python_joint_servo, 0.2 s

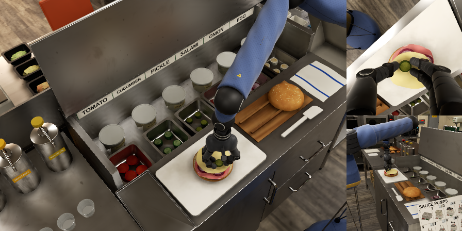R joints 100 -2 -111 96 -68 7 158, 655 221 186, 1 0 -100, 87 49 1, 26, tips 0 -24 176, 15 23 178, -15 26 178. Torso joints 787. Base. Camera 342 898 1369, 39 -51 -77, -84 -53 -7
arm.servo_j([1.750, -0.036, -1.936, 1.668, -1.184, 0.127, 2.753])
arm.gripper.move(0.026)
arm.move_thumb(0.000, -0.024, 0.176)
arm.move_index(0.015, 0.023, 0.178)
arm.move_middle(-0.015, 0.026, 0.178)
torso.move(0.787)
base.move(0.000, 0.000, 0.000)

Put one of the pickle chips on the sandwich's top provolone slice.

arm.servo_j([1.749, -0.036, -1.936, 1.668, -1.183, 0.126, 2.753])
arm.gripper.move(0.027)
arm.move_thumb(0.000, -0.025, 0.176)
arm.move_index(0.015, 0.024, 0.178)
arm.move_middle(-0.015, 0.027, 0.178)
